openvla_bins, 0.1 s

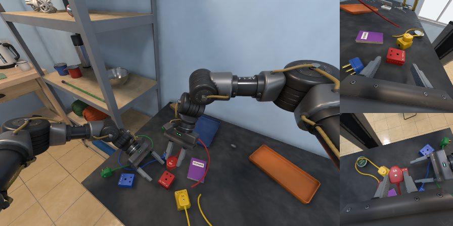R 13 168 492, -28 93 23, -84 -35 41, 37. L -63 253 604, 75 66 -8, -54 54 -64, 81. Base. Camera 1430, 0 -77 -64

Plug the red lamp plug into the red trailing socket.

129 130 134 128 129 127 2 135 135 129 128 128 128 189 128 128 128
